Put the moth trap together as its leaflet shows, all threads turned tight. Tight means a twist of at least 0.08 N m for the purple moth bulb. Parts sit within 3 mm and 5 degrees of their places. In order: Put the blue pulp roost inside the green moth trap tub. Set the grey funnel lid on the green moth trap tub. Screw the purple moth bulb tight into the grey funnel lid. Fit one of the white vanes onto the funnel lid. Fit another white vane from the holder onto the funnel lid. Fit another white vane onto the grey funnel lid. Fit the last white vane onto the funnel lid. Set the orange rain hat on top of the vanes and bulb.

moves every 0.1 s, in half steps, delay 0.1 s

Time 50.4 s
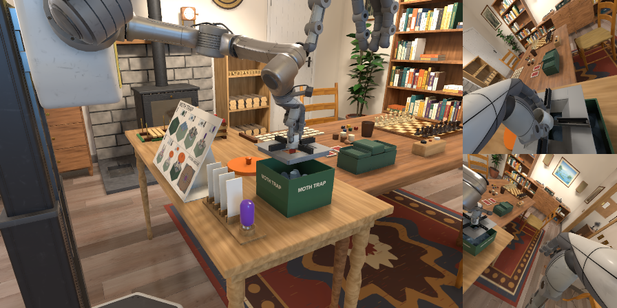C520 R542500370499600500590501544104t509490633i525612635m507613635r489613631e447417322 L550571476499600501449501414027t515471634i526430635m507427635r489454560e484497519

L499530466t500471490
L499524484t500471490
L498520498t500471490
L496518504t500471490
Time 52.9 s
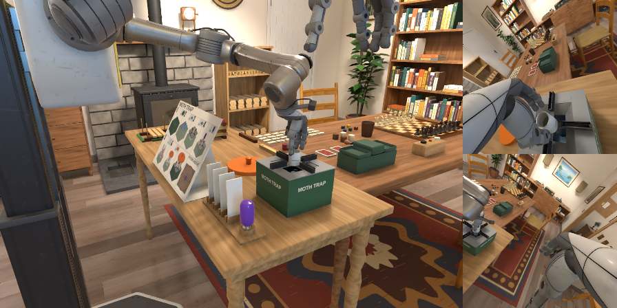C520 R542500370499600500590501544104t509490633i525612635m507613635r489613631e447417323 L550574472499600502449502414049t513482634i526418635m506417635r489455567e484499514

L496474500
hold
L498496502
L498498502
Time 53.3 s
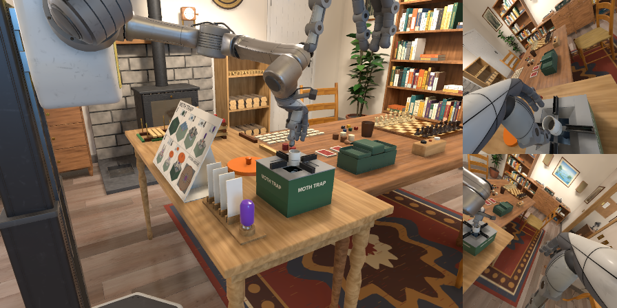C520 R542500370499600500590501544104t509490633i525612635m507613635r489613631e447417323 L550570472499600502449501414047t513481634i525418635m506418635r489456571e485497515

hold
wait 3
L494498502
hold
hold
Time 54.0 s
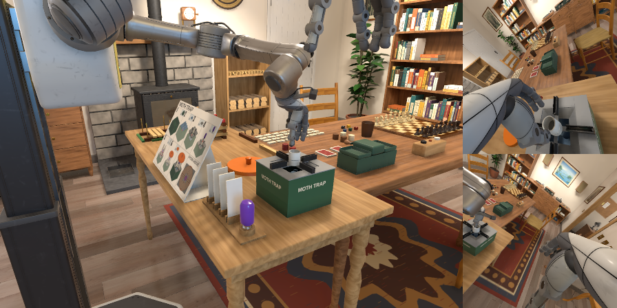C520 R542500370499600500590501544104t509490633i525612635m507613635r489613631e447417323 L550570472499600502449501414047t513481634i525418635m506418635r489456571e485497515

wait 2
Rr500491501
Rr499460495
Ri501500500r500434467
Rr500444446
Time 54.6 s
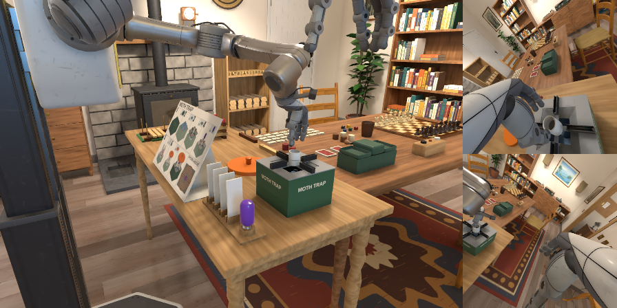C520 R542500370499600500590501544104t509490633i525612635m507613635r488586630e447417323 L550570472499600502449501414047t513481634i525418635m506418635r489456571e485497515

Rr502472451
Rr501494474
hold
Rr500500494
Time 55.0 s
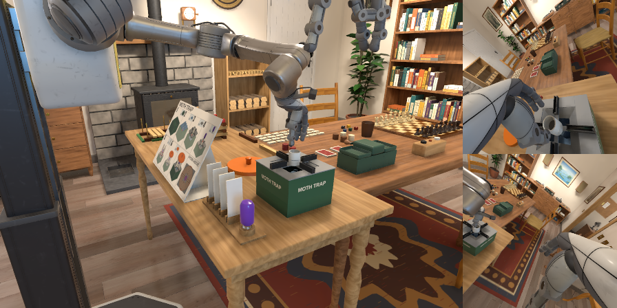C520 R542500370499600500590501544104t509490633i526612635m507613635r489543576e447417323 L550570472499600502449501414047t513481634i525418635m506418635r489456571e485497515

R494502504500492500500t501505501i500496501m500497500r500501496 L491490511
R491512511500480500500t501509501i500493501m500493500 L480478528
R486526519500464500500t502511500i500490500m500490500 L464464553500502500500e488484569
R480540530500450500500t502510500i500490500m500489500 L448454579500504500500e478478598
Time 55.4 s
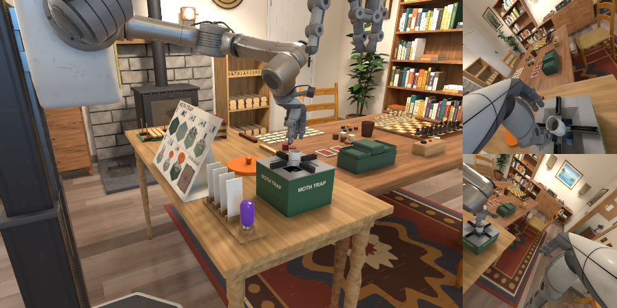C520 R541502371499600500585501552094t510497634i526606636m506608635r489543572e449423318 L547567476499600502449502414047t513481634i525418635m506418635r489456571e483494523

R475548536500438500500t502509500i500491499m500489500 L438452596498508500500e467470615
R475550536500434500500t502510500i500491500m500489500 L432452604498512500500e454464624
R475552536500432500500t502511500i500490500m500489500 L429452606500514502500e442462625
R475552536500434500500t502511500i500489500m500489500 L429452606500514502500
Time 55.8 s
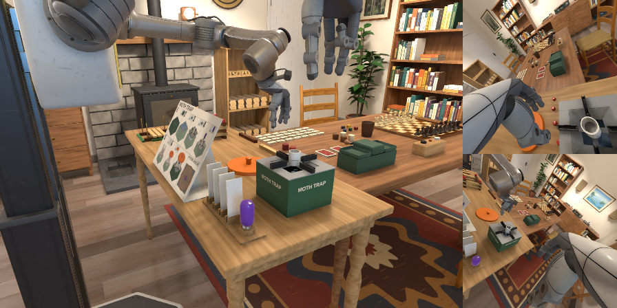C520 R537512378500600500555500584069t512509634i526594635m506594635r489543572e458437310 L535557495501600501443501418047t513481634i525418635m506418635r489456571e474487549

R475552534500434500500t500503500i500498500m500498500 L431454606500512502500
R477552534500432500500t501515498i499492499m500492498r500500497 L429454606500510502500
R477550534500432500500t500499500i500498500m500498500r500500499 L429452606500510502500
R475550536500434500500t500501500i500498500m500499500 L431452606500510502500
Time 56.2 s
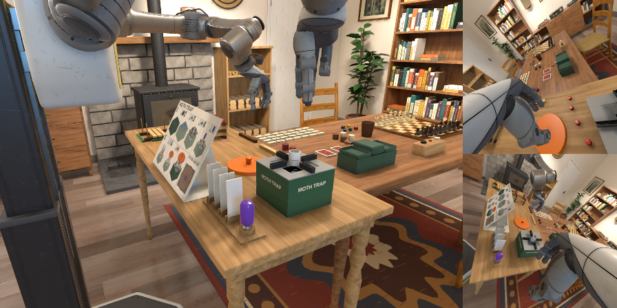C520 R532523385500600500509500600048t514521633i525585635m506585634r489543570e472445310 L521548516501600501436501423047t513481634i525418635m506418635r489456571e456478571

R475552534500434498500i501500500m500500501r500500502 L431452606498510502500
R475552534498432498500i500499500r500500501 L431452606498510502500
R477550536498432500500i500499500 L428452604500510502500
R477550536498434500500 L428454604500510500500
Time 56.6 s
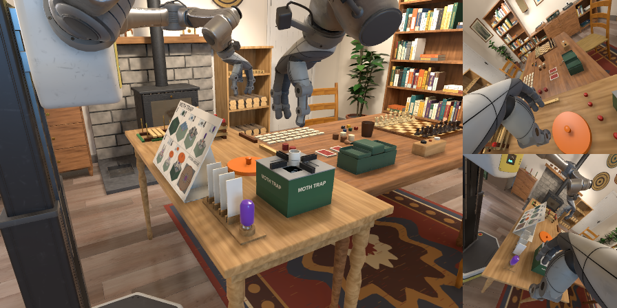C520 R527534392500600500461500592049t513518634i526584635m506584635r489543571e488455313 L507538538500600500431500428047t513481634i525418635m506418635r489456571e431468587

R477552534500434500500 L432456602500510500500
R475552534500434500500 L434456600498510500500
R475550536500434500500e581556551 L443462585498508502500
R475550536498434500500e579550558 L457472562500506500500
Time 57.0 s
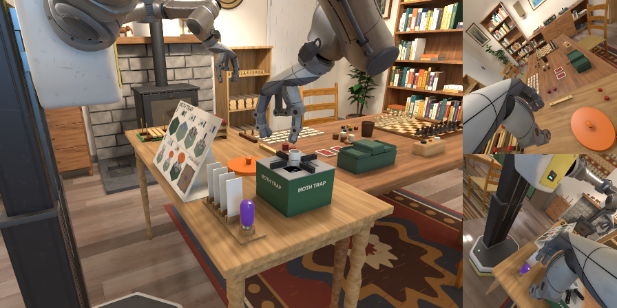C520 R524544398500600501427500568049t513518634i526584635m506584635r489543571e499464319 L494530556500600500426500433047t513481634i525418635m506418635r489456571e408463593

R479550536498432500500 L475484536
R479552536498432500500 L489494515
R479552534500434500500
R477552534500434500500
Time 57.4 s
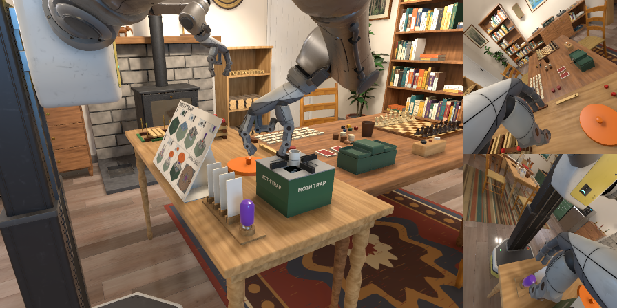C520 R518557407500600500402500519049t513518634i526584635m506584635r489543571e517477334 L489526565500600500424500435047t513481634i525418635m506418635r489456571e395459594

R475550534500434500500
R475548534500434498500
R477546532500434498500
R478544530498434500500e541536585
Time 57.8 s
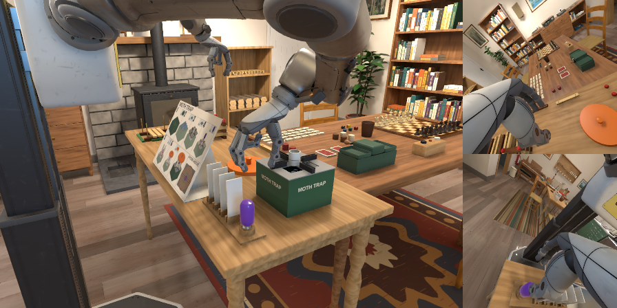C520 R514568414500600501404500472049t513518634i526584635m506584635r489543571e527487350 L489526565500600500424500435047t513481634i525418635m506418635r489456571e395459594

R482540526498434500500e535530581
R484534521500432500500e529526578
R484534521500438498500e524522572
R482542524500450498500
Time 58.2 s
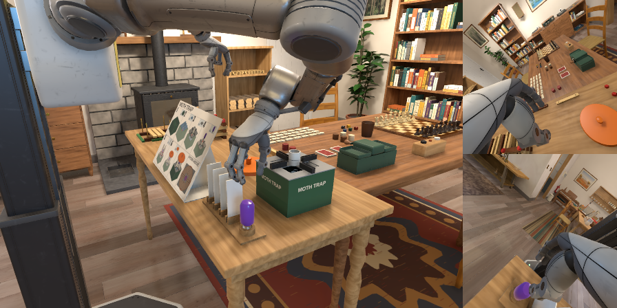C520 R511575418500600500424500434049t513518634i526584635m506584635r489543571e532492362 L489526565500600500424500435047t513481634i525418635m506418635r489456571e395459594

R484546523500468500500
R486546519500486500500
R491534511
R494518502
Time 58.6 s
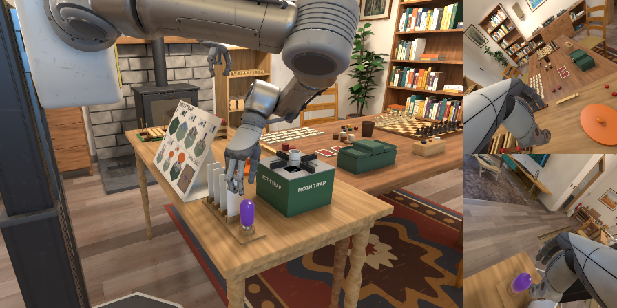C520 R508584423500600500444500417049t513518634i526584635m506584635r489543571e534498374 L488526565500600500424500435047t513481634i525418635m506418635r489456571e395460594

R498504498500500500500
R498500498
hold
hold
hold
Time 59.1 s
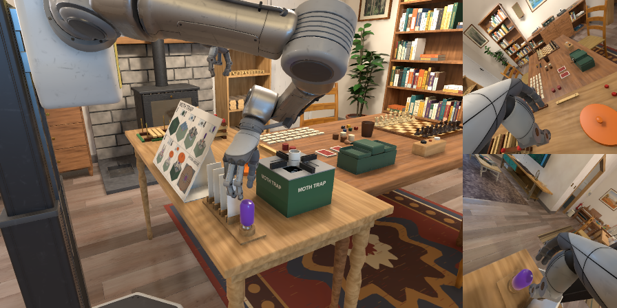C520 R508587424500600500444500417049t513518634i526584635m506584635r489543571e534500375 L488526565500600500424500435047t513481634i525418635m506418635r489456571e395460594

R498498498
R496498496 L499498494
hold
L500498496
R500498498
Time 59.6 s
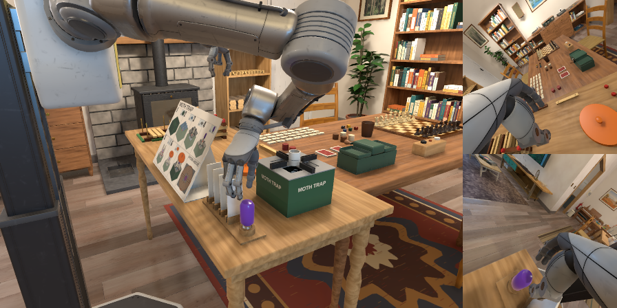C520 R507587424500600500444500417049t513518634i526584635m506584635r489543571e534500375 L489527565500600500424500435047t513481634i525418635m506418635r489456571e396460594

hold
R500500498
R504516498
R510534495
R510546495
R506552496
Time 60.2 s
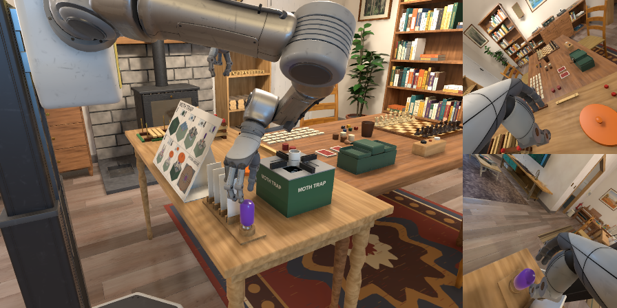C520 R509591423500600499444499417049t513518634i526584635m506584635r489543571e534503375 L489526565500600500424500435047t513481634i525418635m506418635r489456571e396460594

R502546498
R500534498502500498500
R498518500
R498506498
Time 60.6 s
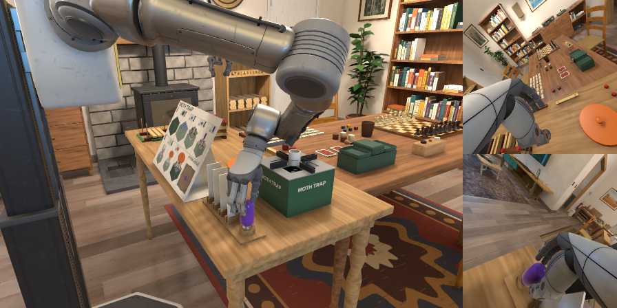C520 R510600423500600500444500417049t513518634i526584635m506584635r489543571e533507376 L489527565500600500424500435047t513481634i525418635m506418635r489456571e396460594

hold
hold
Rt500501500i500498500m500498500
Rt501504500i500495500m500495500
hold
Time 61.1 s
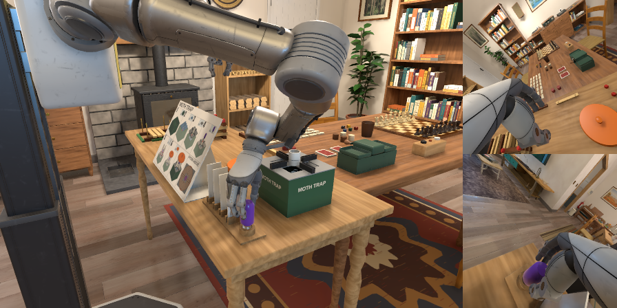C520 R509601423500600500444500417046t513519634i526582635m506582635r489543571e533508376 L489527565500600500424500435047t513481634i525418635m506418635r489456571e396460594

Rt501504500i500495500m500495500
Rt501503500i500495500m500495500
Rt500503500i500495500m500495500
Rt500503500i500495500m500495500
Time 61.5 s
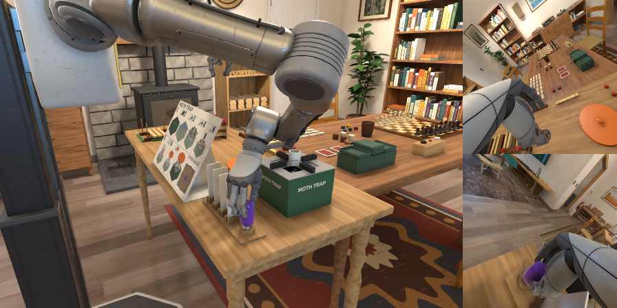C520 R509601423500600500444500417035t514524634i526575635m506575635r489543571e533508376 L489527565500600500424500435047t513481634i525418635m506418635r489456571e396460594

Rt501503500i500495500m500495500
Rt500499500i500498500m501500500
Rt500504499m500499499
Rt501509498i499498499m500497498r500501497
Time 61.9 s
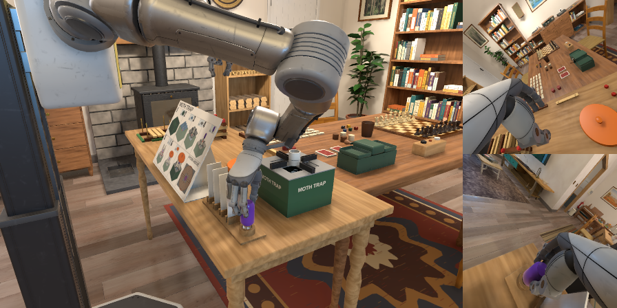C520 R509601423500600500444500417034t514523634i526573636m507574635r489543571e533508376 L489527565500600500424500435047t513481634i525418635m506418635r489456571e396460594

Rt501513498i499496499m500495498r500500497
R498496498t501511498r500500497
R498474498t501511498i499494498m500494498r500500497
R500446498500496500500t501510498r500500497
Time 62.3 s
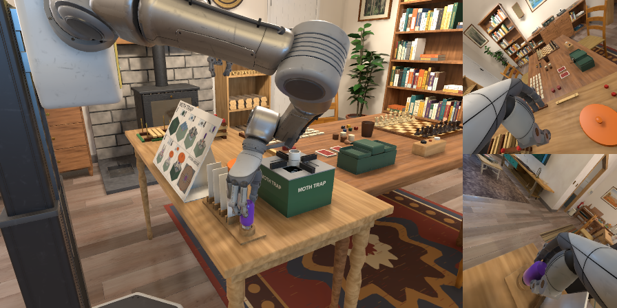C520 R509599423500600500444500417032t514525634i525573635m507573635r489544568e533507376 L489527565500600500424500435047t513481634i525418635m506418635r489456571e396460594

R500412500500480500500t501510498r500500497
R500392502500462500500t501511498i500494499r500501497
R509394515500448500500t501511498m500495499r500501497
R522410528498440500500t501511498r500501497
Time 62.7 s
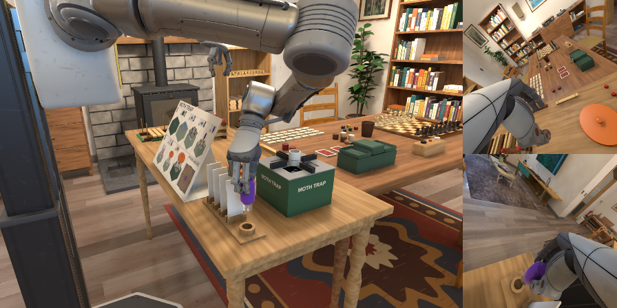C520 R510579424501600501465501406031t514525634i526573635m507573635r489545564e536494377 L489526565500600500424500435047t513481634i525418635m506418635r489456571e396460594

R527436534498436500500t501511498r500501497e515442559
R525462532498434500500t501511498e513434565
R527476532498434500500t501511498r500501499e509444561
R529478536500434500500t501511498m499494498r500501499e504456552
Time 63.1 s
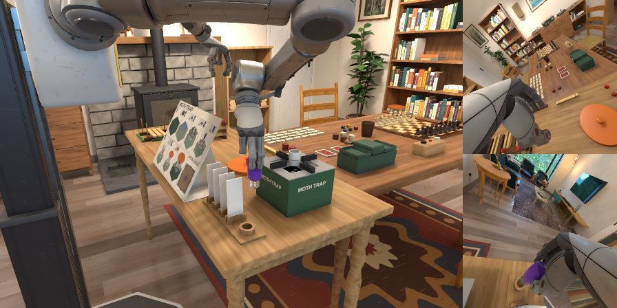C520 R516570432500600500511500401031t514525634i526573635m507573635r489546561e538481389 L489527565500600500424500435047t513481634i525418635m506418635r489456571e396459594

R531480540500434498500
R534480541500434498500
R536482543500436498500
R536482545500436500500
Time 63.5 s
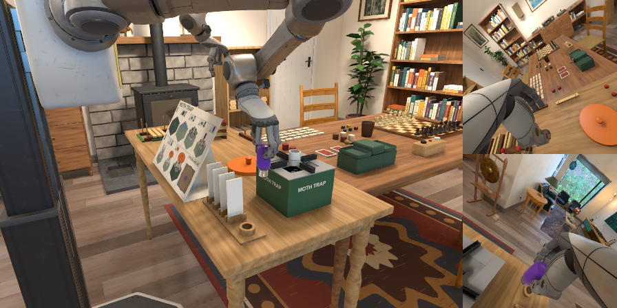C520 R523566441500600500555500417031t514525634i526573635m506573635r489546560e538474396 L489526565500600500424500435047t513481634i525418635m506418635r489456571e396460594

R536482543500434500500
R536482543502434500500
R538482541502434498500
R536480541502436498500
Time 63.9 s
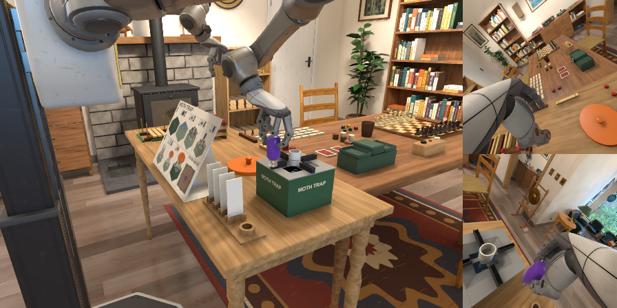C520 R531563450500600499587500451031t514525634i526573635m506573635r489546560e538466398 L489527565500600500424500435047t513481634i525418635m506418635r489456571e396460594

R536480543502436500500e496476478
R538482543502434500500
R538484541502434500500
R533484539502434500500
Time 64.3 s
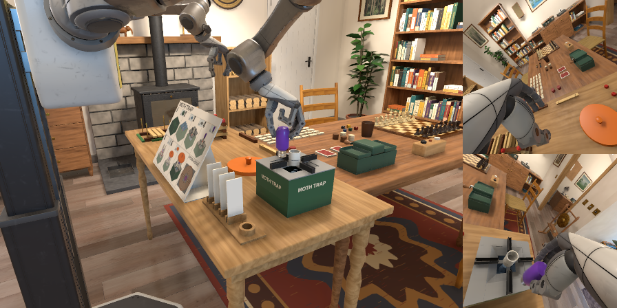C520 R539559460500600499600500497031t514525634i526573635m506573635r489546560e537461393 L489527565500600500424500435047t513481634i525418635m506418635r489456571e396460594

R529484534502434500500
R526486528504436500500
R524490526504438500500
R522492524502446500500
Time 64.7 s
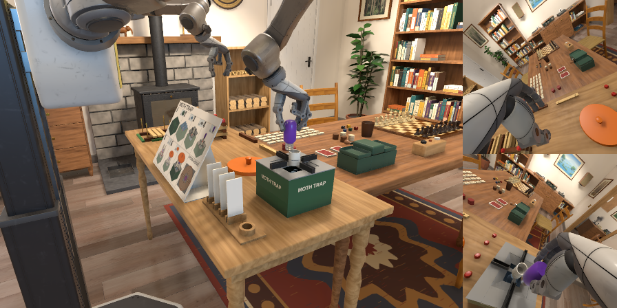C520 R545557467500600499591500542031t514525634i526573635m506573635r489546560e536457386 L489527565500600500424500435047t513481634i525418635m506418635r489456571e396460594

R522498524502466500500
R522506524e503504516
R513506517
R505502508
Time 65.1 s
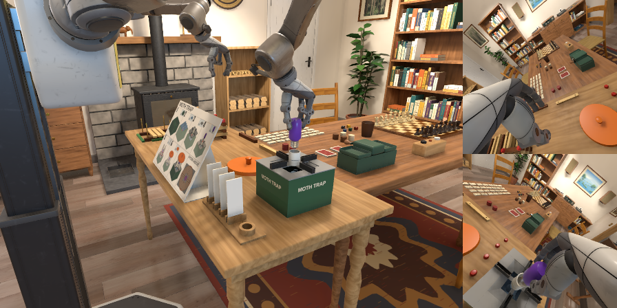C520 R549557472501600499583500555031t514525634i526573635m506573635r489546560e536456387 L489526565500600500424500435047t513481634i525418635m506418635r489456571e396459594

hold
R498498496 L498496496
hold
hold
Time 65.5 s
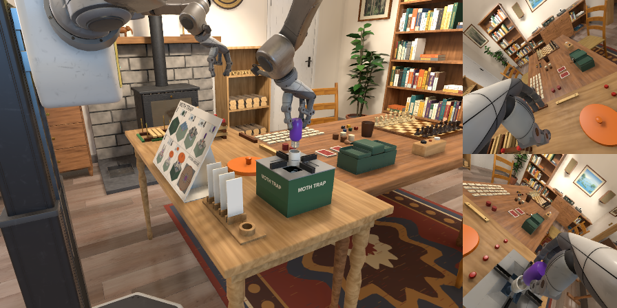C520 R549558473501600500583500555031t514525634i526573635m506573635r489546560e536456387 L489526565500600500424500435047t513481634i525418635m506418635r489456571e396459594

R500508496
R500516496500500502500t501511498
R498518496
R498514496
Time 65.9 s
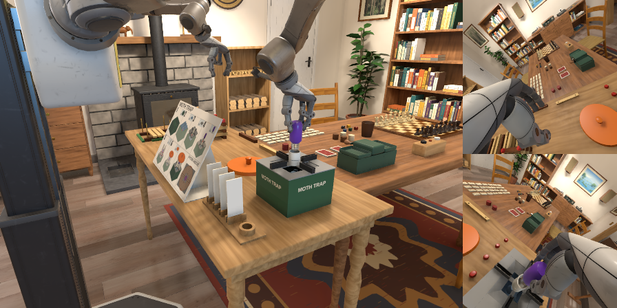C520 R549560472500600500583500555031t514525634i526572635m506573635r489546560e536458387 L489526565500600500424500435047t513481634i525418635m506418635r489456571e396459594

R498514496t501511498
R498514496t501511498
R498512498t501511498m500495499
R500510498t501511498
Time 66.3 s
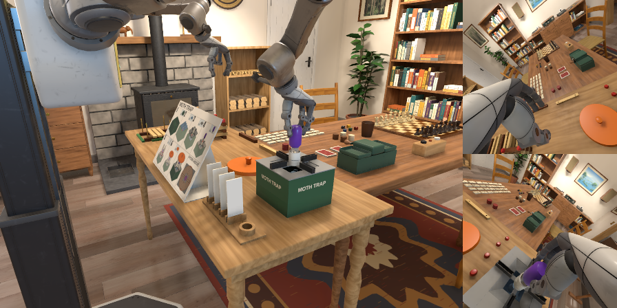C520 R549563472500600500583500555031t514526634i526573635m506573635r489546560e537461388 L489526565500600500424500435047t513481634i525418635m506418635r489456571e396459594

Rt501510498
Rt501511498
Rt501511498m500495498
Rt501511498
R498504496500504500500t501511498
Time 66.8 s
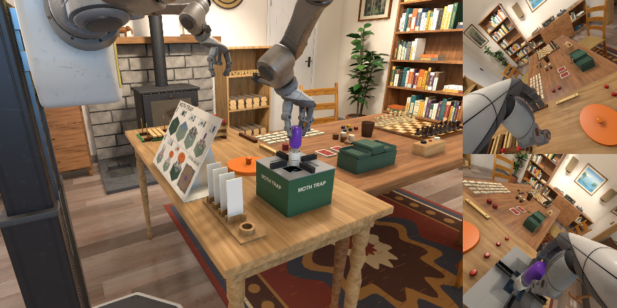C520 R549564472500600500583500555031t514525634i526572635m506573635r489546560e537461388 L489526565500600500424500435047t513481634i525418635m506418635r489456571e396459594

R500502498500522500500t501511498
R500502498500546500500t501511498
R500504498500576500500t501511498
R500504496500600500500t501511498m500495499e505530578
